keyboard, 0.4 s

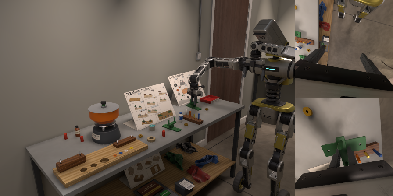R 366 658 1841, 0 100 0, 55 0 -83, 21. L 709 380 1559, 0 100 0, 66 0 -75, 110. Base. Camera 773, -1 31 95, 100 3 0

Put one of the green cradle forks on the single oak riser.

R> a25 r25 s18 e16 x21
